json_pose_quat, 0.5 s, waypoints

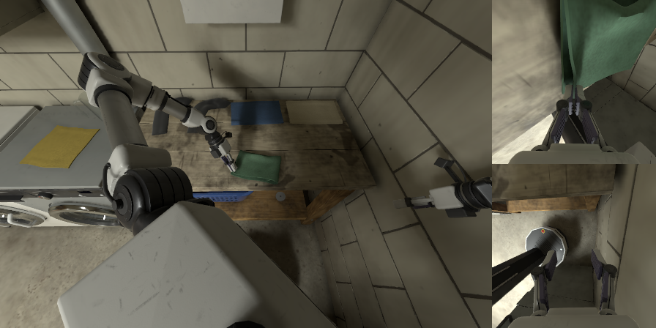R 584 -184 1040, 0 26 -97, 72 -67 -18, 60. L 349 372 900, 3 -59 -80, 40 -73 56, 3. Camera 105 51 1550, 39 38 -84, 70 -72 0
{"right": {"position": [0.584, -0.184, 1.040], "rotation": [0.122, -0.913, -0.386, -0.052], "gripper": 0.060}, "left": {"position": [0.349, 0.372, 0.900], "rotation": [0.309, 0.929, 0.198, -0.049], "gripper": 0.003}}

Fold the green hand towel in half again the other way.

{"left": {"position": [0.351, 0.367, 0.906], "rotation": [0.310, 0.929, 0.198, -0.050], "gripper": 0.036}}
